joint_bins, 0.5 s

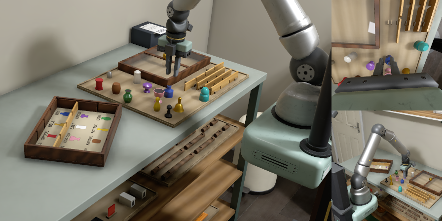R joints -6 34 -15 110 13 38 67, 526 -44 90, 0 0 -100, -99 -13 0, 18. Torso joints 526. Camera -344 1392 834, 46 -75 -47, -83 -56 8

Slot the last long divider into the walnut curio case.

175 131 123 125 135 130 91 42 128
